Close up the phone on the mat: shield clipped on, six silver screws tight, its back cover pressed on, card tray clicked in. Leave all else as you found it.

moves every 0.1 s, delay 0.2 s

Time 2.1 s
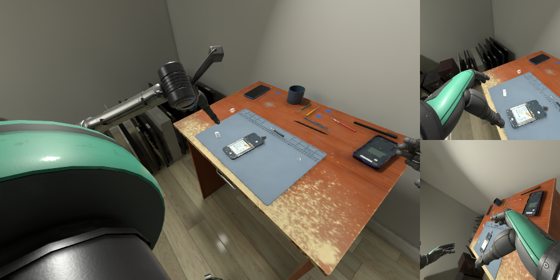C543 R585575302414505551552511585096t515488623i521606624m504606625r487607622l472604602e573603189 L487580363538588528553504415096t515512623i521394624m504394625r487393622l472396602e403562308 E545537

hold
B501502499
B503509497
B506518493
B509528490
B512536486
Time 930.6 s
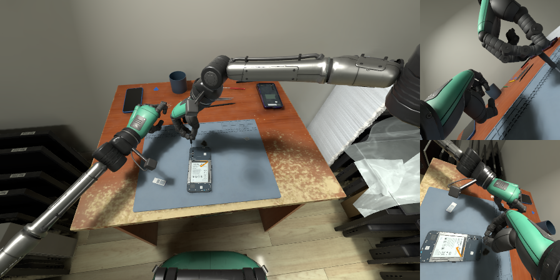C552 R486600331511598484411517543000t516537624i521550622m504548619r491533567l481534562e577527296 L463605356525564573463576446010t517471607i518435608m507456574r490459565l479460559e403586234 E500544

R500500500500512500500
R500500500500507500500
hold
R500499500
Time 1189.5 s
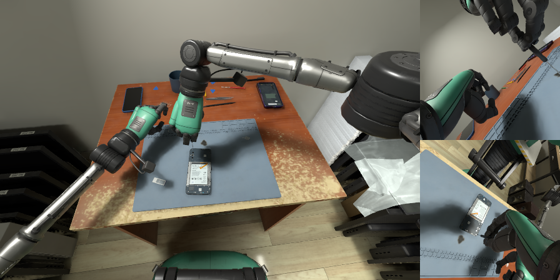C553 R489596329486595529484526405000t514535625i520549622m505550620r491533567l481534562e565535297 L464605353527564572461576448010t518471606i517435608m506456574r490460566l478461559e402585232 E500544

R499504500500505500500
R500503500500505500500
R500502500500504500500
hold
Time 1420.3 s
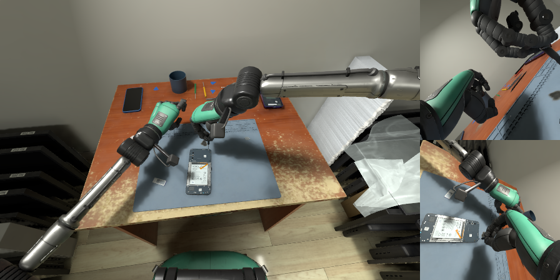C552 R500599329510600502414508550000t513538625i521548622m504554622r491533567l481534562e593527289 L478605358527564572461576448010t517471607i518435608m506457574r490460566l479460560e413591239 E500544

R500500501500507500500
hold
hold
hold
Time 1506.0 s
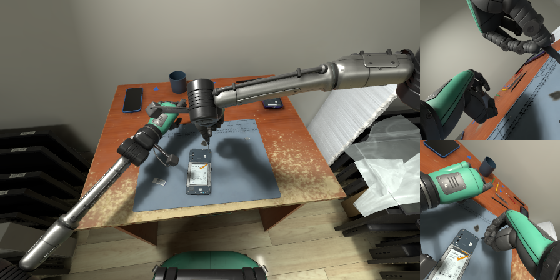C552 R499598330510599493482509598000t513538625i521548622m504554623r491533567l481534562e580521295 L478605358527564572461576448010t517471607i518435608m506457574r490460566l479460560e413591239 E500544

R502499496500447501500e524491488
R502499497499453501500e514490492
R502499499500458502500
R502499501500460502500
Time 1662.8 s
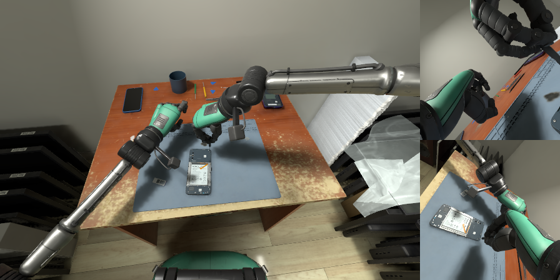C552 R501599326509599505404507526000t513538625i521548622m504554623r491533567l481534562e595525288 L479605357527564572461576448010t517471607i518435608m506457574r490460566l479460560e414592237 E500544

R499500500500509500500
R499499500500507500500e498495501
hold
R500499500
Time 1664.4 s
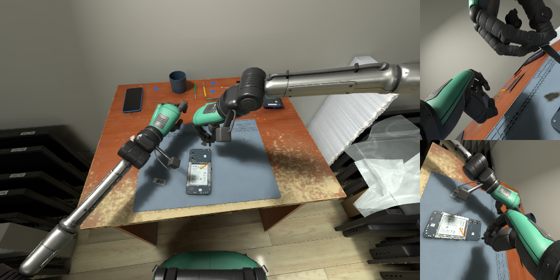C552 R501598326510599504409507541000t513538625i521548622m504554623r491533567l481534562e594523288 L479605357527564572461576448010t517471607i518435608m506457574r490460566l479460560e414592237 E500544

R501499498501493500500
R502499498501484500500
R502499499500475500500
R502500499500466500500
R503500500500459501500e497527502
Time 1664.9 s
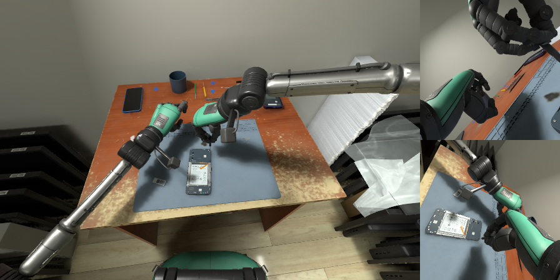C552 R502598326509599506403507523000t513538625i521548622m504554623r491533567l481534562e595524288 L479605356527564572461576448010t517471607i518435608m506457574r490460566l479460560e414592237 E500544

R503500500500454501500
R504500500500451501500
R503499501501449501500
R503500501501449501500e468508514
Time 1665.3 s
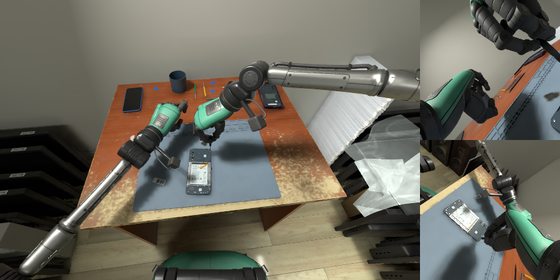C552 R503598326503599510407506463000t513538625i521548622m504554623r491533567l481534562e591533289 L479605357527564572461576448010t517471607i518435608m506457574r490460566l479460560e414592237 E500544

R503500502501449500500
R503500503501449500500
R502500503500454500500e461499511
R501500503501463500500
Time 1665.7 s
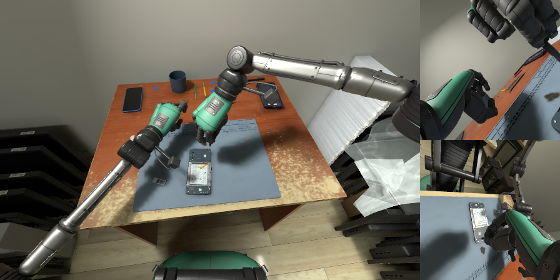C552 R504598327494599510453506412000t513538625i521548622m504554623r491533567l481534562e578536295 L479604356527564572461576448010t517471607i518435608m506457574r490460566l479460560e414592237 E500544

R501500502501478499500
R500501500501492499500
R500501500500502499500
R501501500500507499500
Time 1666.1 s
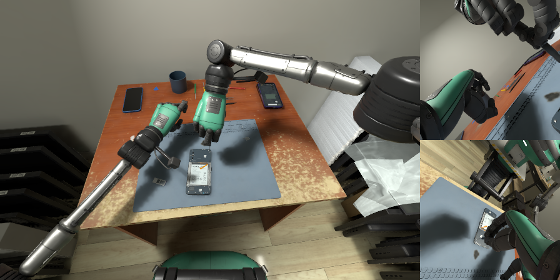C552 R504598327491599507486506401000t513538625i521548622m504554623r491533567l481534562e569536297 L479605356527564572461576448010t517471607i518435608m506457574r490460566l479460560e414592237 E500544

R501501500500506500500
R500500499
hold
hold
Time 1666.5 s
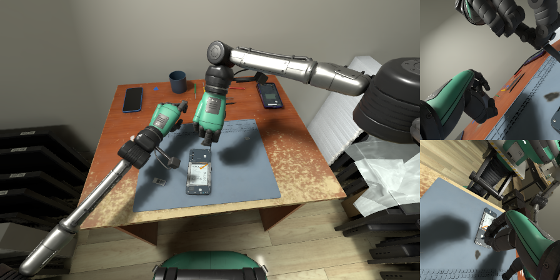C552 R504598327492599508480506402000t513538625i521548622m504554623r491533567l481534562e571536296 L479605356527564572461576448010t517471607i518435608m506457574r490460566l479460560e414592237 E500544

hold
R500500500500502500500
R500500500500504500500
hold
hold
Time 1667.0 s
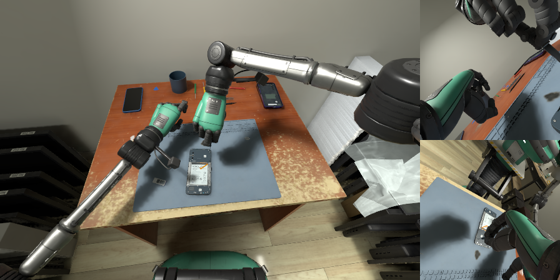C552 R504598327492599508478506403000t513538625i521548622m504554623r491533567l481534562e571537296 L479605356527564572461576448010t517471607i518435608m506457574r490460566l479460560e414592237 E500544

R500500500500502500500
R500500500500504500500
hold
hold
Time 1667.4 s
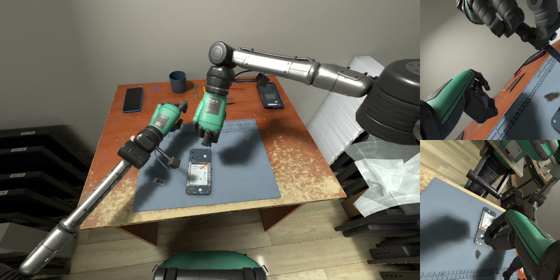C552 R504599327492599508475506403000t513538625i521548622m504554623r491533567l481534562e572537296 L479605356527564572461576448010t517471607i518435608m506457574r490460566l479460560e414592237 E500544

hold
R500499500500502500500
R500499500500504500500
hold
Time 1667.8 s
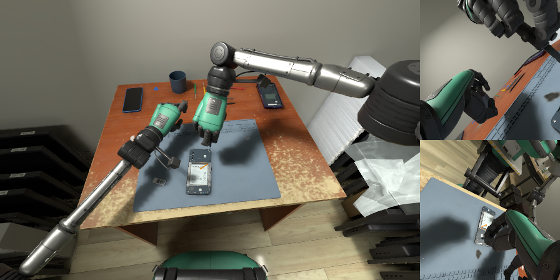C552 R504598327492599508472506404000t513538625i521548622m504554623r491533567l481534562e573537296 L479605356527564572461576448010t517471607i518435608m506457574r490460566l479460560e414592237 E500544

hold
R500500499500502500500
R500500499500504500500
hold
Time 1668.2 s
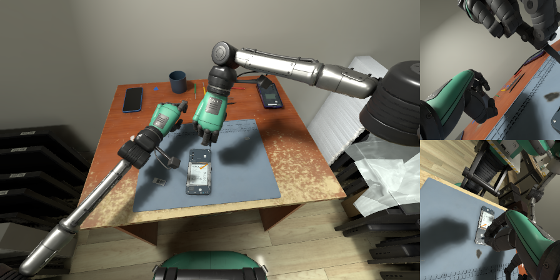C552 R504598327493599509468506405000t513538625i521548622m504554623r491533567l481534562e573537296 L479605357527564572461576448010t517471607i518435608m506457574r490460566l479460560e414592237 E500544

hold
hold
R499500500500502500500
R499500499500504499500
hold
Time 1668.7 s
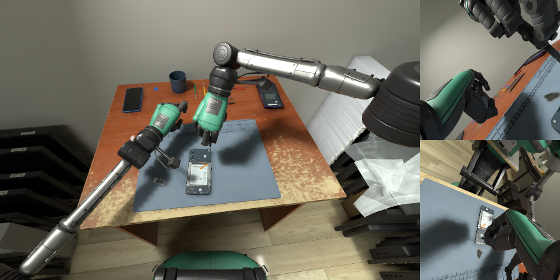C552 R504598327493599509466506406000t513538625i521548622m504554623r491533567l481534562e574537296 L479605357527564572461576448010t517471607i518435608m506457574r490460566l479460560e414592237 E500544

hold
hold
R500499500500502500500
R500499500500503500500e504496499
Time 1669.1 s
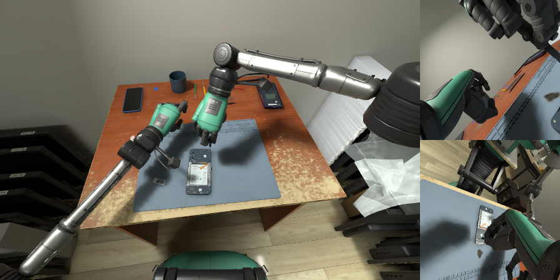C552 R504599327494599509463506407000t513538625i521548622m504554623r491533567l481534562e575537295 L479605357527564572461576448010t517471607i518435608m506457574r490460566l479460560e414592237 E500544

R500500500500503501500
hold
R501500500
hold
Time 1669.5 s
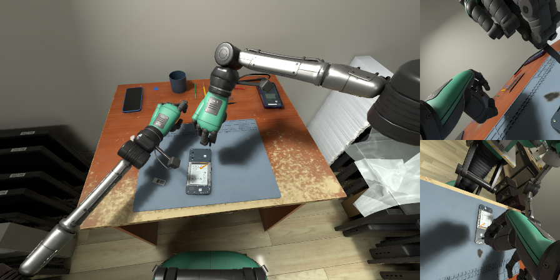C552 R504598327494599509460506409000t513538625i521548622m504554623r491533567l481534562e576536295 L479605356527564572461576448010t517471607i518435608m506457574r490460566l479460560e414592237 E500544

hold
hold
R500501500
hold
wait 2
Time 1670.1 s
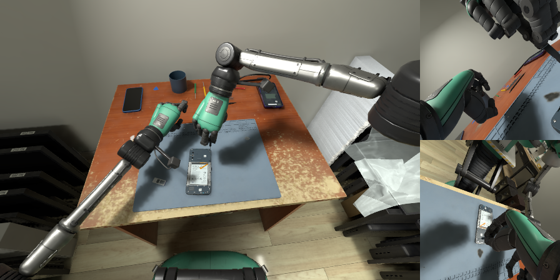C552 R504599327494599509460506409000t513538625i521548622m504554623r491533567l481534562e576536295 L479605356527564572461576448010t517471607i518435608m506457574r490460566l479460560e414592237 E500544

R500499499
R500498499
R500498500500501499500
R499499500500502499500
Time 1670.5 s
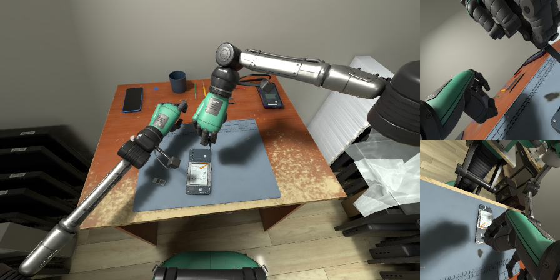C552 R504598327494599509460506409000t513538625i521548622m504554623r491533567l481534562e576536295 L479605356527564572461576448010t517471607i518435608m506457574r490460566l479460560e414592237 E500544

R499500499500503500500
R500500499500504500500
hold
hold
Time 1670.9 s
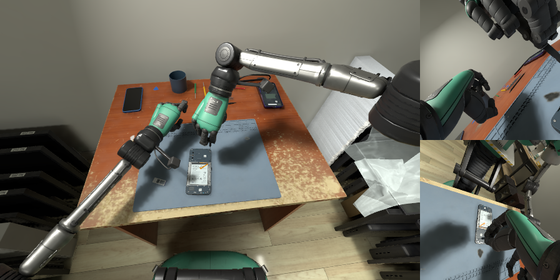C552 R504598327495599509456506411000t513538625i521548622m504554623r491533567l481534562e577536295 L479605356527564572461576448010t517471607i518435608m506457574r490460566l479460560e414592237 E500544

hold
R499500499500502500500
R499500499500504500500
hold
hold
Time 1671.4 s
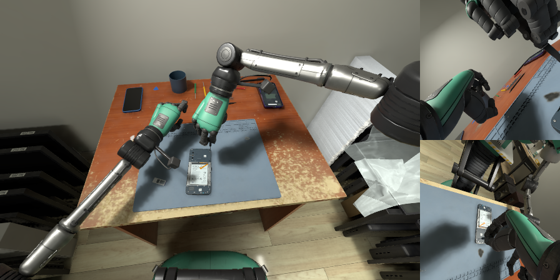C552 R504598327495599510453506412000t513538625i521548622m504554623r491533567l481534562e577536295 L479605356527564572461576448010t517471607i518435608m506457574r490460566l479460560e414592237 E500544

R500500500500502501500
R500500500500504501500
hold
R501499500
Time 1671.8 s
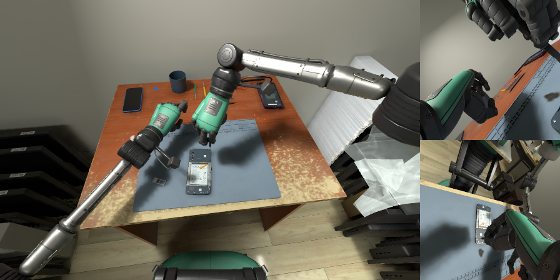C552 R504598327495599510451506413000t513538625i521548622m504554623r491533567l481534562e578537294 L479605356527564572461576448010t517471607i518435608m506457574r490460566l479460560e414592237 E500544

hold
hold
hold
R499500500500502499500
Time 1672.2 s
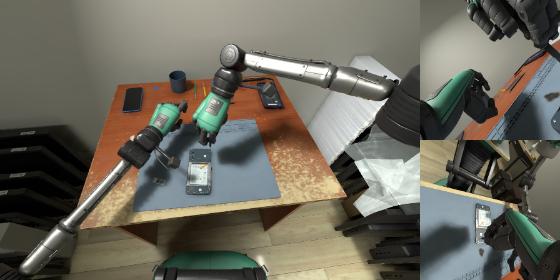C552 R504598327495599510449506414000t513538625i521548622m504554623r491533567l481534562e579537294 L479605356527564572461576448010t517471607i518435608m506457574r490460566l479460560e413592237 E500544

R499500500500504499500
hold
hold
hold
R500500499
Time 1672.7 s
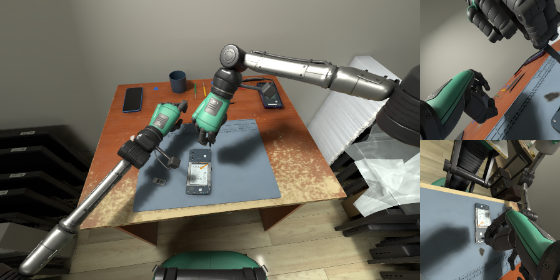C552 R504598327496599510446506416000t513538625i521548622m504554623r491533567l481534562e579537294 L479605356527564572461576448010t517471607i518435608m506457574r490460566l479460560e414592237 E500544

hold
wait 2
R500499500
R500498500
R500498500500501500500
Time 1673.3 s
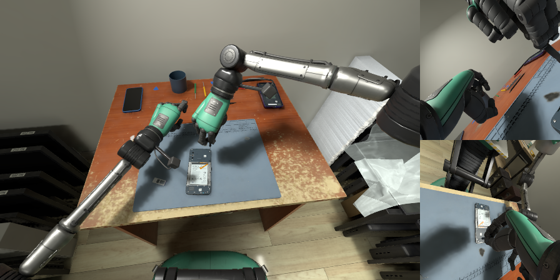C552 R504599327496599510446506416000t513538625i521548622m504554623r491533567l481534562e579537294 L479605356527564572461576448010t517471607i518435608m506457574r490460566l479460560e414592237 E500544

R500499500500502500500
R500500500500504500500
R500501499500504500500
R500500499500503500500
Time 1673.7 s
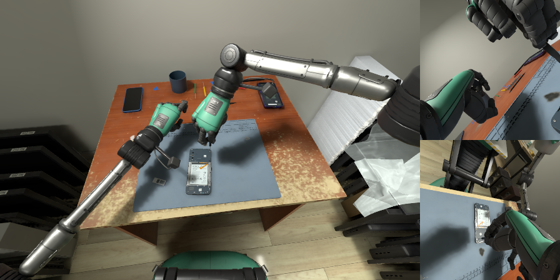C552 R504598327496599510445506417000t513538625i521548622m504554623r491533567l481534562e580537294 L479605356527564572461576448010t517471607i518435608m506457574r490460566l479460560e414592237 E500544

hold
hold
hold
R500500500500502500500
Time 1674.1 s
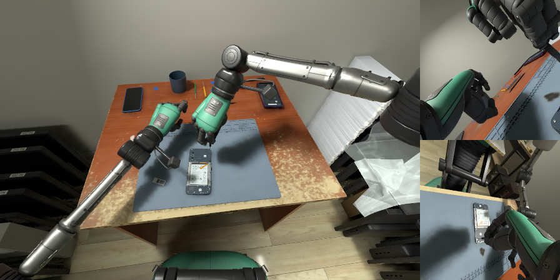C552 R503598326497599510442506419000t513538625i521548622m504554623r491533567l481534562e580537294 L479605356527564572461576448010t517471607i518435608m506457574r490460566l479460560e414592237 E500544

R500500500500504500500
hold
hold
hold
R499500499500502500500
